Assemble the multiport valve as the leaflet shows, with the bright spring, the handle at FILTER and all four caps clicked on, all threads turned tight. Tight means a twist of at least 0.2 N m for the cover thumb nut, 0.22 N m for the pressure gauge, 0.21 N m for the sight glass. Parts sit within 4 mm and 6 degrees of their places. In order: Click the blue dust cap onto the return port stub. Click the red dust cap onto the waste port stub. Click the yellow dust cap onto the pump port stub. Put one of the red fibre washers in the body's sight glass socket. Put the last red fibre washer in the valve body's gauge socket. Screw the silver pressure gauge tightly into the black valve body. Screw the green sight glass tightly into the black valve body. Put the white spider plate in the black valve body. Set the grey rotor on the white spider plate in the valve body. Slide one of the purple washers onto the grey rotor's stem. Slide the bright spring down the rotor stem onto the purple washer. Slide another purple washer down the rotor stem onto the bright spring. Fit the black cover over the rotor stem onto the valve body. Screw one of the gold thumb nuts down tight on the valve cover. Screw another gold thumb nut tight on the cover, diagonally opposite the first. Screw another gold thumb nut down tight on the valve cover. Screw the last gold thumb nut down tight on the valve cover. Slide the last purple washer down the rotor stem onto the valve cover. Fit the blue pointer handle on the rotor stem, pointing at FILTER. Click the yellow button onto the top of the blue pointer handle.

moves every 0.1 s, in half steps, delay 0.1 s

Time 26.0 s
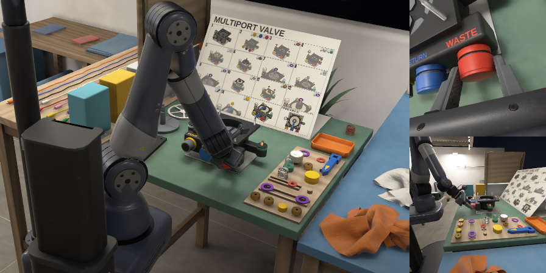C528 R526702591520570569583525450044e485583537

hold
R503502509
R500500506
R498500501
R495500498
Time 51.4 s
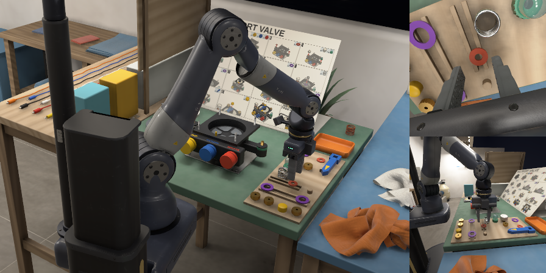C528 R574704576501600500555500584039e516590551

R499522498
R499514498
R500506500
hold
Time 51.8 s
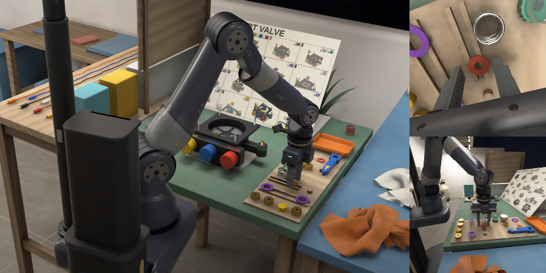C528 R574709576501600500555500584039e519592552

R498500501500500500497
hold
R499498498500500500497
R499498498
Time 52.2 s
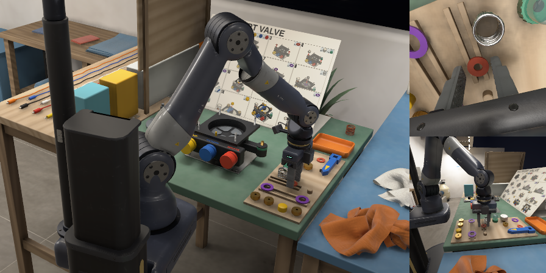C528 R574710576501600500555500584036e519592552

R500498500500500500497
hold
R500500500500500500497
hold
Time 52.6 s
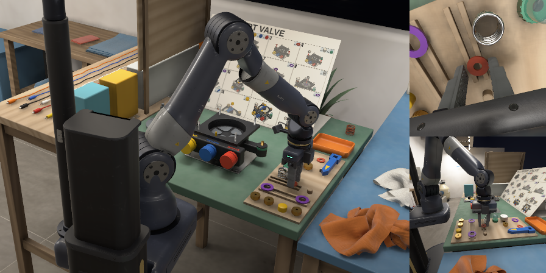C528 R574709576501600499555500584030e519592552

R499500498500500500497
hold
R497500499500500500497
R498500501500500500497
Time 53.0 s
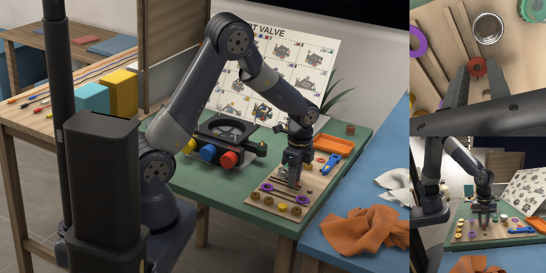C528 R574709576501600499555500584024e519592552

R498500501500500500497
R500500500500500500497
R499500498500500500497
R499500498500500500497
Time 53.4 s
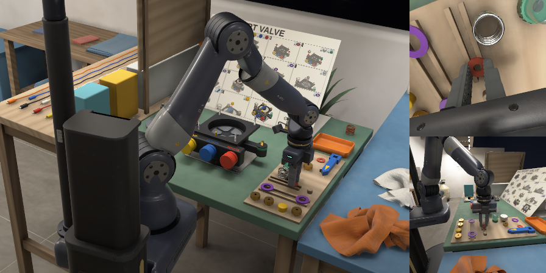C528 R574709576501600499555500584018e519592552

R500500500500500500497
R500500500500500500497
R500500500500500500497
R499500498500500500497
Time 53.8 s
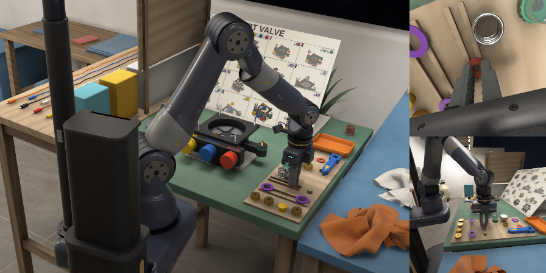C528 R574709576500600499555500584012e519592552

hold
R498500501500500500497
R498500501
hold
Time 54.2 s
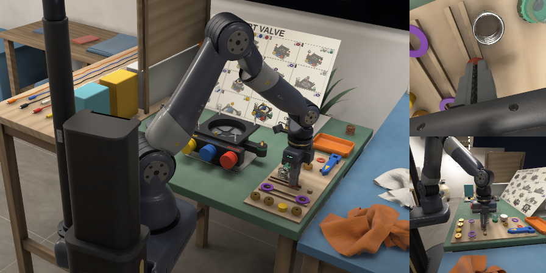C528 R574709576500600500555500584001e519592552

hold
hold
R499500498500500500540
R499500498500500500540
R500500500500500500540
